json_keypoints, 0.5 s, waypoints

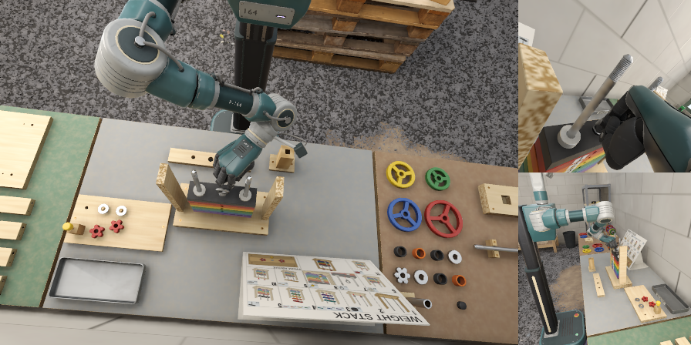R 508 -24 241, 37 -21 -90, 67 -62 42, 0, tips 21 44 81, 18 45 124, 6 43 74, -10 40 66, -22 39 60. Base. Camera 719 0 933, -35 7 -93, -8 99 10
{"arm": {"points": [463.1, 1.6, 349.7, 501.1, -17.4, 237.0, 514.4, -29.7, 245.4], "thumb": [20.7, 43.7, 80.5], "index": [17.7, 45.1, 123.5], "middle": [5.8, 43.3, 74.4], "ring": [-9.9, 40.4, 66.4], "little": [-22.3, 38.8, 60.0]}, "base": [0.0, 0.0, 0.000]}

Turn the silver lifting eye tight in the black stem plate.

{"arm": {"points": [481.9, -20.9, 349.0, 519.7, -39.6, 236.2, 533.1, -52.0, 244.5], "thumb": [20.7, 44.2, 80.6], "index": [16.6, 48.4, 124.7], "middle": [5.8, 43.3, 74.3], "ring": [-9.6, 40.0, 67.0], "little": [-22.4, 39.0, 60.3]}, "base": [0.0, 0.2, 0.001]}
